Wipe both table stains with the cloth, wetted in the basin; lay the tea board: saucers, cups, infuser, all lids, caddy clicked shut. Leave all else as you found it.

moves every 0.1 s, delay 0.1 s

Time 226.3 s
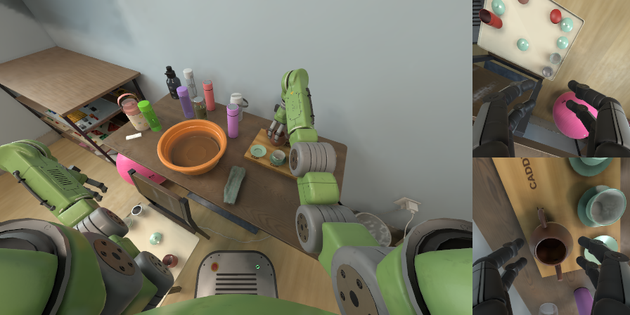C554 R554633386500600500433500426085t518450647i518551647m482551647r482450647e553585310 L358649309501600500400501503052t519534646i518466646m482466647r482534646e418605264 E500553

R501489499i500489500m500488500r500512500 L496551492500498501500
R501496499t500505500i500488500m500488500r500512500 L497551492500498501500
Rt500506500i500488500m500488500r500512500 L497551492500498501500
Rt500511500i500488500m500488500r500512500 L496550493501498501500
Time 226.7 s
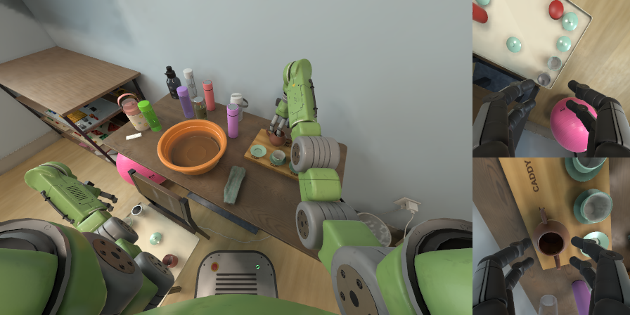C554 R554627386500600500433500426058t518462647i518536647m482535647r482465647e553581310 L356675305500600499400500500052t519534646i518466646m482466647r482534646e419620262 E500553

Rt500512500i500487500m500488500r500512500 L496550493501498500500
Rt500512500i500494500m500495500r500505500 L497550492
Rt500505500i500494500m500494500r500505500 L497548493501498501500
Rt500505500 L497544494
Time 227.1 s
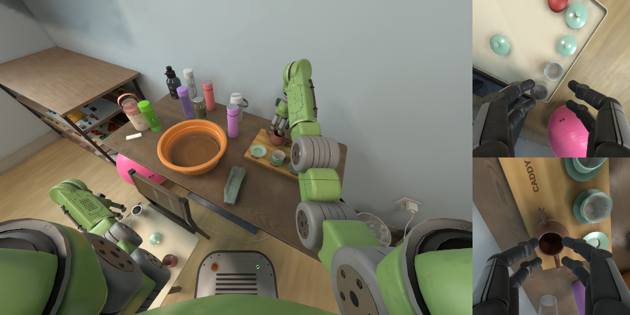C554 R554627386500600500433500426032t518476647i518524647m482524647r482476647e553581310 L354697303501600500400501497052t519534646i518466646m482466647r482534646e418626261 E500553

Rt500503499i500493498m500493498r500507498 L497536495500499501500
Rt500502500i500498500m500499500r500501500 L498526496500499501500
L500513498
L501503499
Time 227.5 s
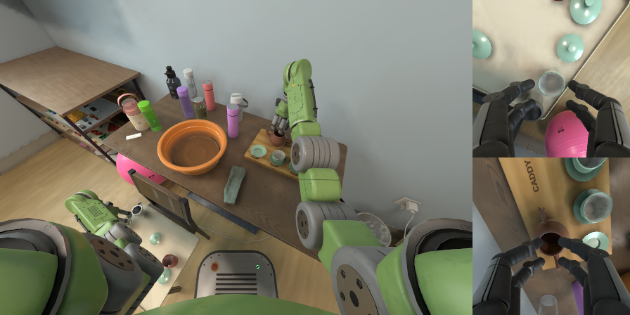C554 R554627386500600500433500426023t518480646i518519646m482519646r482481646e553581310 L353711301501600500400501495052t519534646i518466646m482466647r482534646e416628262 E500553

Ri500501500
hold
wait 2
L500499500
hold
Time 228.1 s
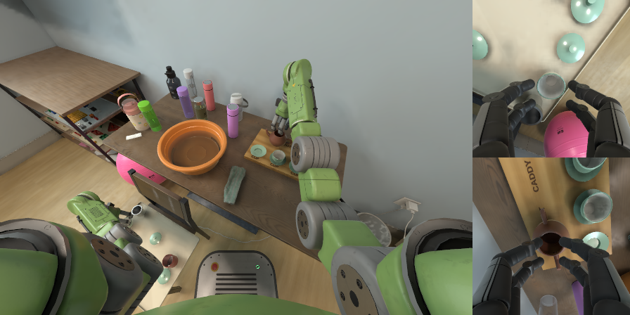C554 R554628386500600500433500426025t518479647i518521647m482520647r482479647e553581310 L353712301500600500400500495052t519534646i518466646m482466647r482534646e416628262 E500553

hold
hold
L500505499
L500511500
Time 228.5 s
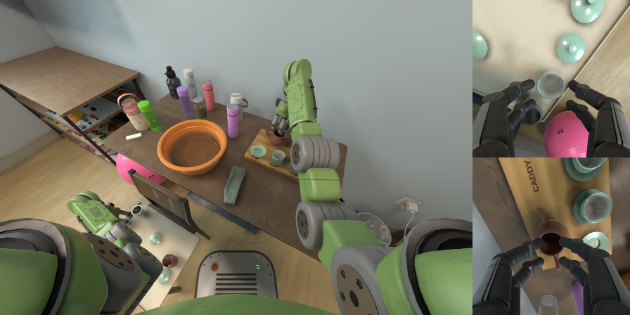C554 R554627386500600500433500426025t518479647i518521647m482520647r482479647e553581310 L353713301500600500400500495052t519534646i518466646m482466647r482534646e416628262 E500553

L501515500500499500500
L501516500
L501515499
L500510499
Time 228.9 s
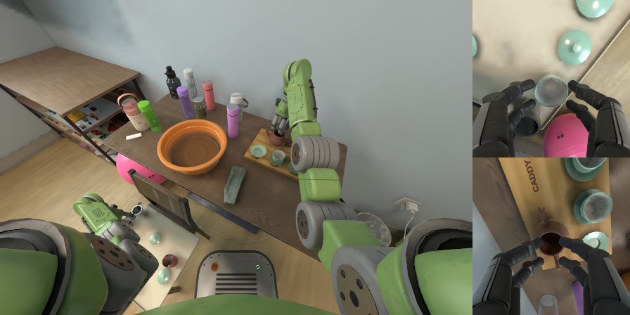C554 R554627386500600500433500426025t518479647i518521647m482520647r482479647e553581310 L353720301500600500400500494052t519534646i518466646m482466647r482534646e414628263 E500553

L501505499
hold
hold
Lt500498500i500503500m500503500r500498500
Lt500495500i500505500m500505500r500495500
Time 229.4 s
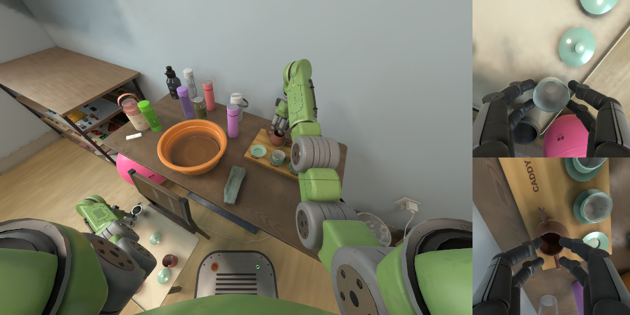C554 R554628386500600500433500426025t518479647i518521647m482520647r482479647e553581310 L353722301500600500400500494051t519533646i518466646m482466647r482533646e413628264 E500553

Lm500505500
Lt500495500i500505500m500505500r500495500
Lt500500501i500500501m500505500r500495500
Lt500501500m500501500r500495500
Lt500497499i500504499m500503499r500498499
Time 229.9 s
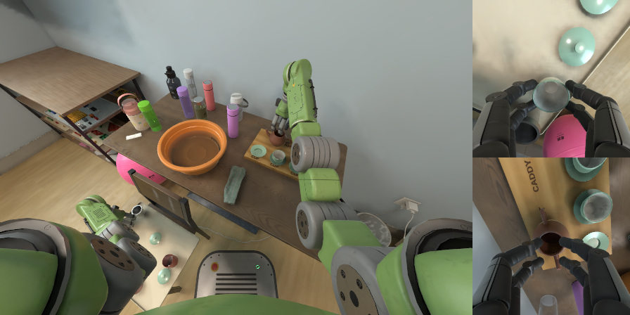C554 R554627386500600500433500426025t518479647i518521647m482520647r482479647e553581310 L353722301500600500400500494045t519530647i518469647m482471647r482528647e413628264 E500553

Lt500493498i500510498m500509498r500493498
Lt500490497i500515496m500514496r500488496
Lm500514496r500486496
Lt500491498r500487497
Lm500512497
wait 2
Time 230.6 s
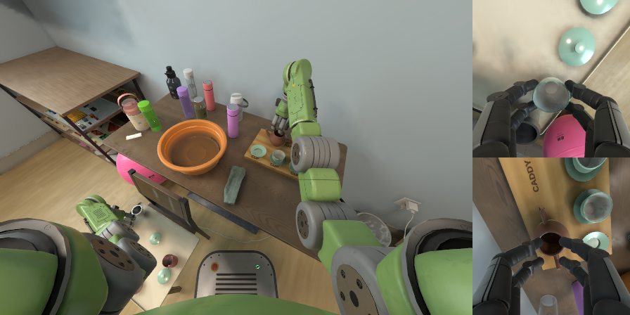C554 R554627386500600500433500426025t518479647i518521647m482520647r482479647e553581310 L353722301500600500400500494040t519528646i518472646m482473646r482526646e413628264 E500553

R508497501500501501500 L500488500
R517494504501503501500 L500475500
R526491506501504500500 L501462500500501500500
R531489508500505500500 L503453501500502500500
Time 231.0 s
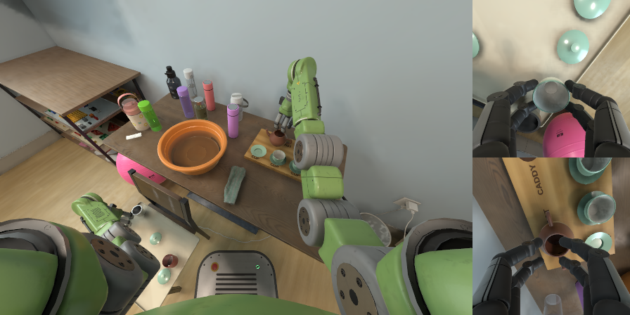C554 R558626387500600500431500428025t518479647i518521647m482520647r482479647e555580311 L353715301500600500400500495040t519528646i518472646m482473646r482526646e415629263 E500553

R533488509500506500500 L504448505500505500500
R532489508500506500500 L506447508500509500500
R526491507500505500500 L508447511500510499500
R519493505501504500500 L509447512500510499500
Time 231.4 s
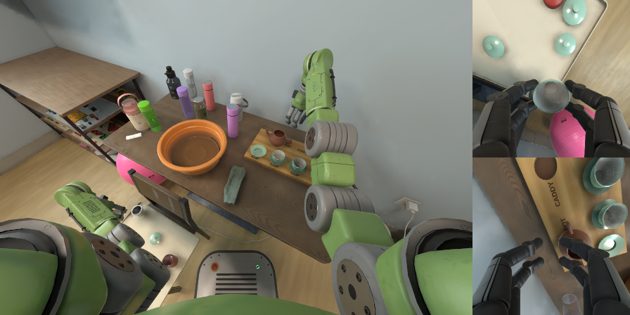C554 R572621392499600499425499434025t518479647i518521647m482520647r482479647e561574316 L355693304499600500400499504040t519528646i518472646m482473646r482526646e419626261 E500553

R511496502 L509447513499511499500
R504498499 L510447514499511499500
L510448515500510499500
L510448515500510500500
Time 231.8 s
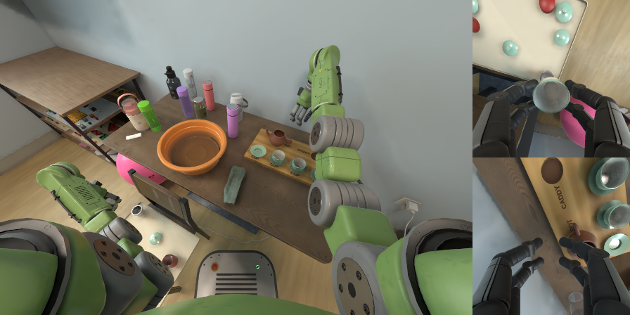C554 R575620393500600500423500436025t518479647i518521647m482520647r482479647e564571317 L359668311500600500402500521040t519528646i518472646m482473646r482526646e420617264 E500553

L511449516500511500500
L512450518500511499500
L513451521499510499500
L514453524499510499500
